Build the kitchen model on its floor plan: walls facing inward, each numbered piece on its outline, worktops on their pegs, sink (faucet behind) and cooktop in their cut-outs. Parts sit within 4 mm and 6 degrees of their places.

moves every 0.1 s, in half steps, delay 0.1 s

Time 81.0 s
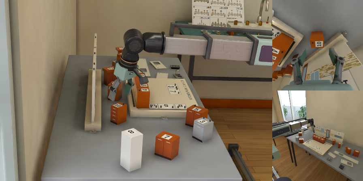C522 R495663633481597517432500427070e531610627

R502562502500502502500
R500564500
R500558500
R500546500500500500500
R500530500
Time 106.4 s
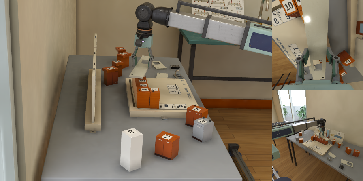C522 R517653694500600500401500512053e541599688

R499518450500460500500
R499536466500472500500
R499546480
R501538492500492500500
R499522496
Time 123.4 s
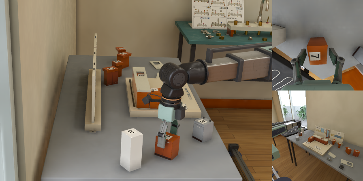C522 R538678574500600500555500584070e560620585

R500500500500500500460
hold
R500500500500500500460
R500500500500500500490
R500500500500500500490
R500500500500500500490
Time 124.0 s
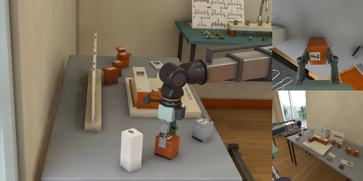C522 R538678574500600500555500584049e560620585

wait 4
R501472504
R502446512500502500500
R506430540500508500500
R510428569500514500500
R513434599500520500500
R516442621500524500500
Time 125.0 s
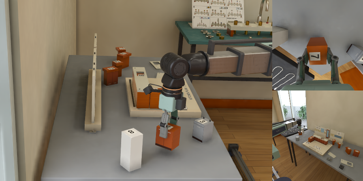C522 R539668581500600500558500581049e562611593

R518446635500528500500
R519450641500528500500
R519448641500528500500
R519450641502528500500
R519448641502530500500
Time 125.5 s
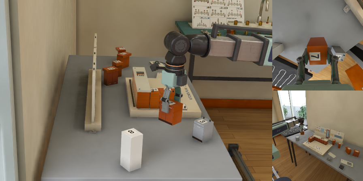C522 R542657607500600499572501569049e566602616

R519450643502530500500
R519450643502530500500
R521452642502528500500
R521458642502528500500
R521468644500530500500
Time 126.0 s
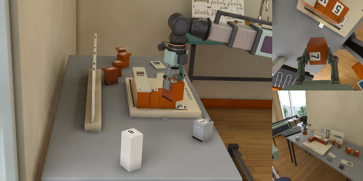C522 R545648632500600500584500555049e570596635

R520480649500530500500
R520490651500530500500
R520498651502530500500
R520504649502530500500
R520514649502530500500
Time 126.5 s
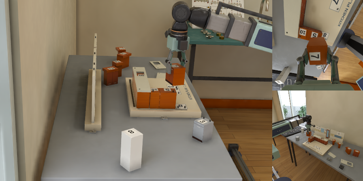C522 R549644661500600499593501537049e573592659

R520526647502530500500
R519540645502530500500
R519550639502530500500
R516562623502526500500
R515570601500520500500
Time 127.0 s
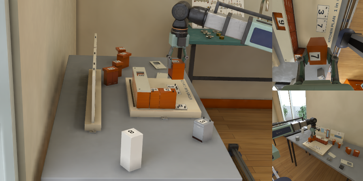C522 R553650692500600500599500515049e577599687

R510572569500514500500
R506566540
R503546518
hold
hold
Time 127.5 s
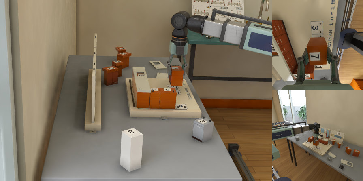C522 R554663704500600500600500508049e578608694

hold
hold
R500518500502500500500
R500536500
R500542500
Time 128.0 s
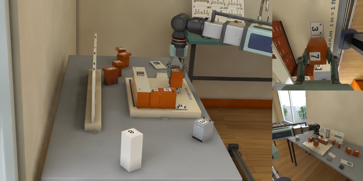C522 R555665704500600500600500507049e578609694

R500534500
R500526500
R500520500
hold
hold
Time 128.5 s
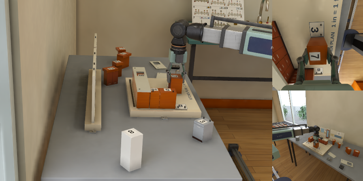C522 R554671704500600501600500507049e578615694

hold
hold
hold
R500502500500500500510
hold
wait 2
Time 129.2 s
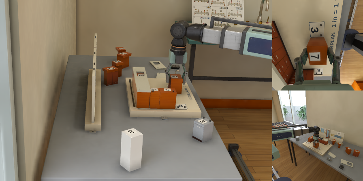C522 R555672704500600500600500507059e578615694

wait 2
R500474500
R500450500
R499430508
R497428521500502500500
R493448548500504500500
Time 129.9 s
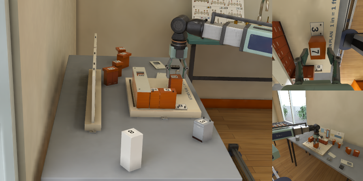C522 R554664704500600501600500507059e578610694

R487474575500508500513
R483500602500510500500
R479514620500512500500
R479522631500512500500
R478526635500512500500
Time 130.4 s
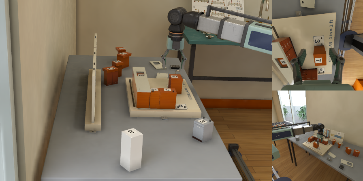C522 R552661721500600500600500502072e574606707

R478528637500512500500
R478526637500512500500
R478526637502514500500
R478528635502512500500
R481534620502512500500
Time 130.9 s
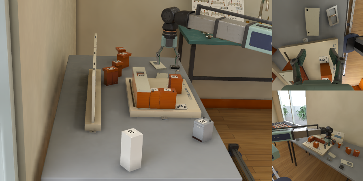C522 R546667750500600500600500492072e567611736

R485540603500510500500
R488546570
R492548544
R497536521
hold
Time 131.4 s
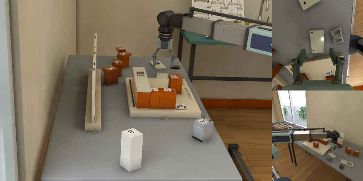C522 R544674764500600500599500488072e564617748

hold
hold
hold
hold
R498520500
R498540500
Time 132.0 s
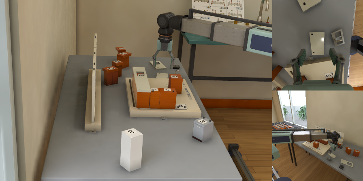C522 R544676765500600500599500488072e564619749

R498556500
R500558500
R500552500
R500542500
R500526500
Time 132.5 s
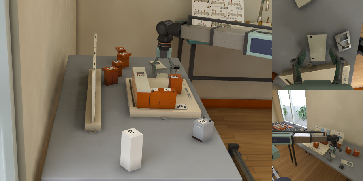C522 R544687765500600500599500488072e563628749

hold
hold
R500502500500500500460
R500500500500500500460
R500500500500500500460
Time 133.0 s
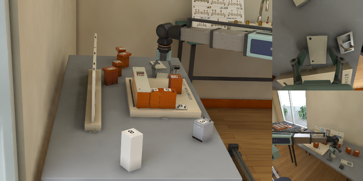C522 R544688765500600500599500488072e563629749

R500500500500500500460
R500500500500500500460
R500500500500500500490
R500500500500500500490
R500500500500500500490
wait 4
R499472496
R499446490500496500500
R498426470500486500500
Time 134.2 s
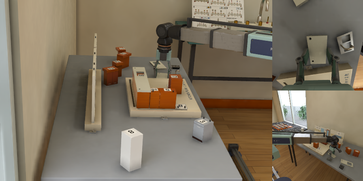C522 R544686765500600500599500488053e563627749

R498422448500474500500
R497430424500464500500
R494436408500456500500
R493442400500450500500
R493444396500448500500
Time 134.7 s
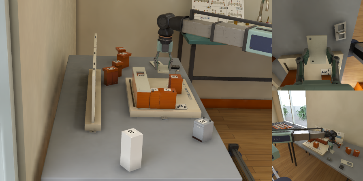C522 R543674755500600500600500505053e564617740

R495446396500448500500
R494448394500448500500
R495450396500448500500
R495456396498448500500
R493466396498448500500
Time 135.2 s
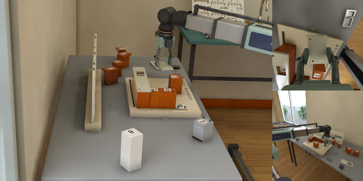C522 R542662732500600501590500543053e564606718

R492474394498448500500
R494484394500448500500
R494486394500448500500
R495488396500450500500
R495488396500450500500
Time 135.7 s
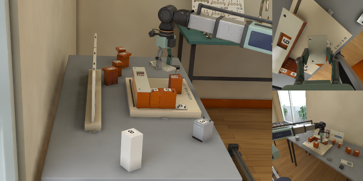C522 R541658711500600501570500571053e564603699

R495488396500448500500
R494490394498448500500
R494490394498448498500
R492490394498448498500
R493488396500448500500
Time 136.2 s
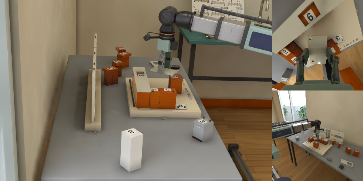C522 R540656693500600500544500590053e564602685

R493488396500448500500
R495488396500450500500
R495492398500450500500
R495502410498456500500
R497516426498462500500
